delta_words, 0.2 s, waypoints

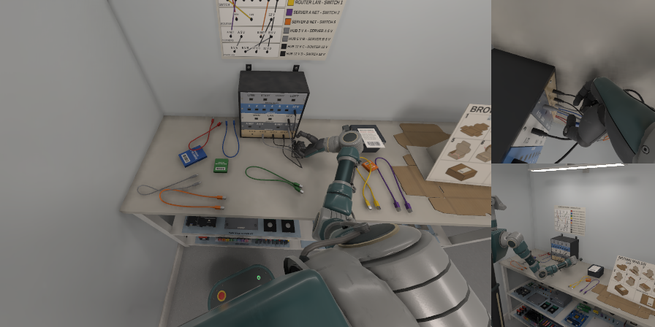R 209 559 529, -86 -10 50, -12 99 -1, 9, tips 17 30 106, 18 64 108, 6 43 74, -10 40 66, -21 39 59. Base. Camera 634, 0 82 58, 100 0 0

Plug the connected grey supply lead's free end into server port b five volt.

R left 5 up 1 away 16 cw 2 close 1t500500500i499500500m500500499r500500500l500501499 B500500500
